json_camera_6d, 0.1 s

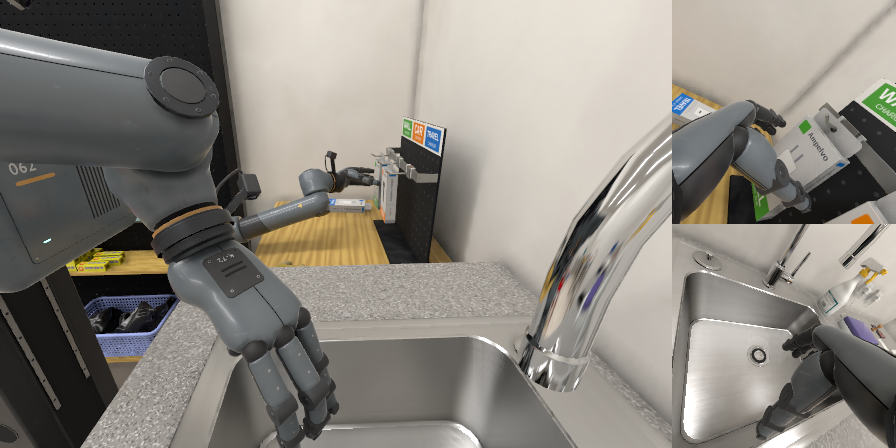R -60 144 289, 0 92 40, 79 24 -56, 96, tips 17 -13 122, 29 106 123, 6 107 125, -18 107 121. L 121 -149 983, 99 13 11, 6 38 -92, 96, tips 17 10 123, 29 -104 124, 6 -104 124, -18 -103 121. Base. Camera 440, 0 -92 -40
{"right": {"position": [-0.060, 0.144, 0.289], "rotation": [0.612, -0.317, 0.725, 0.791, 0.243, -0.562], "gripper": 0.096, "thumb": [0.017, -0.013, 0.122], "index": [0.029, 0.106, 0.123], "middle": [0.006, 0.107, 0.125], "ring": [-0.018, 0.107, 0.121]}, "left": {"position": [0.121, -0.149, 0.983], "rotation": [0.161, -0.915, -0.370, 0.055, 0.383, -0.922], "gripper": 0.096, "thumb": [0.017, 0.010, 0.123], "index": [0.029, -0.104, 0.124], "middle": [0.006, -0.104, 0.124], "ring": [-0.018, -0.103, 0.121]}, "base": [0.000, 0.000, 0.000]}

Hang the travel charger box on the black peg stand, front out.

{"right": {"position": [-0.061, 0.144, 0.289], "rotation": [0.612, -0.317, 0.724, 0.791, 0.242, -0.562], "gripper": 0.096, "thumb": [0.017, -0.013, 0.122], "index": [0.029, 0.106, 0.124], "middle": [0.006, 0.107, 0.125], "ring": [-0.018, 0.107, 0.121]}, "left": {"position": [0.091, -0.149, 0.982], "rotation": [0.160, -0.915, -0.371, 0.055, 0.383, -0.922], "gripper": 0.096, "thumb": [0.017, 0.010, 0.122], "index": [0.029, -0.104, 0.124], "middle": [0.006, -0.104, 0.125], "ring": [-0.018, -0.104, 0.121]}, "base": [0.000, 0.000, 0.000]}
